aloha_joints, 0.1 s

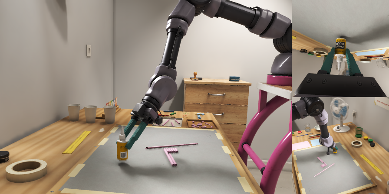R joints -6 66 22 100 -17 -25 -12, 844 253 63, 44 55 -71, -78 63 0, 35. Camera 684 1046 328, 12 -98 -14, -99 -12 2
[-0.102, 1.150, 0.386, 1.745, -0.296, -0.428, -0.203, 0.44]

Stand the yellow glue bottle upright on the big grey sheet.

[-0.102, 1.155, 0.386, 1.741, -0.297, -0.429, -0.203, 0.36]
